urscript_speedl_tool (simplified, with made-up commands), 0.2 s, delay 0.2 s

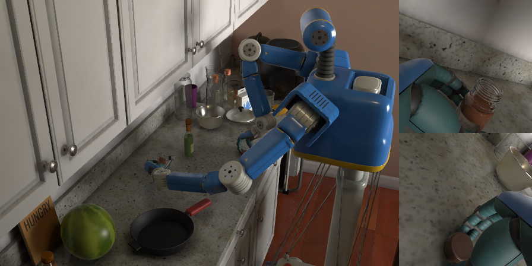R 214 1178 1963, 0 100 0, -62 1 79, 44, tips 15 17 125, 21 75 126, 5 76 126. L -171 1142 1801, 35 39 85, 93 0 -38, 50, tips 15 -15 124, 21 -79 125, 4 -79 125. Camera 1194, 0 48 88, 100 0 0

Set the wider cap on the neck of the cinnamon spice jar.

right: speedl(in_tool([0.000, 0.000, 0.000, 0.00, 0.00, 0.00]), a=5)
right: rq_move(204)
right: set_thumb([0.003, 0.057, -0.015])
right: set_index([0.000, -0.050, -0.012])
right: set_middle([0.000, -0.015, -0.008])
left: speedl(in_tool([0.000, 0.000, 0.000, 0.00, 0.00, 0.00]), a=5)
left: rq_move(158)
left: set_thumb([0.000, -0.009, 0.000])
left: set_index([0.000, 0.010, 0.000])
left: set_middle([0.000, 0.016, 0.000])
